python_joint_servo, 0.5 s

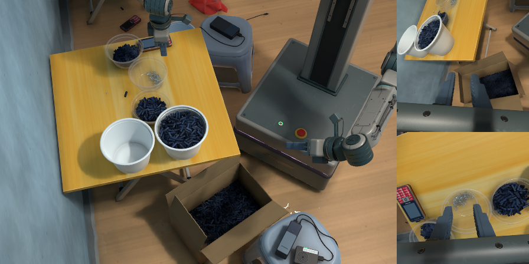R joints -15 45 110 43 -90 70, 366 -457 187, -1 0 -100, 83 55 -1, 32. L joints 5 3 93 57 -93 47, 488 93 194, 2 -80 -59, -66 44 -61, 24. Torso joints 660. Camera 1253 252 1480, -44 -28 -85, -53 85 -1
right.servo_j([-0.264, 0.786, 1.921, 0.751, -1.567, 1.228])
right.gripper.move(0.032)
left.servo_j([0.083, 0.050, 1.615, 0.987, -1.627, 0.820])
left.gripper.move(0.024)
torso.move(0.660)

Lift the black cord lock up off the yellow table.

right.servo_j([-0.098, 0.702, 1.703, 0.695, -1.577, 1.739])
left.servo_j([0.027, -0.043, 1.393, 1.413, -1.326, 1.162])
